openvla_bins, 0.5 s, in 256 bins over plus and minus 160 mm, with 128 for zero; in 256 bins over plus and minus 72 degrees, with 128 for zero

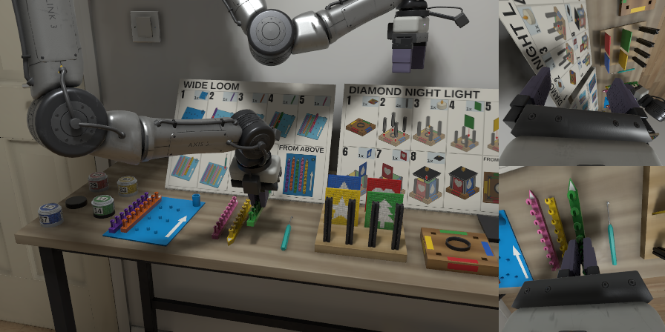R 22 66 988, 12 73 68, 96 8 -25, 10. L 357 -226 1039, 3 96 28, -56 25 -79, 94. Base. Camera 1300, -1 -93 -36

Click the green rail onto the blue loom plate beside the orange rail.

44 122 142 128 129 129 0 128 128 128 128 128 128 255 128 128 128
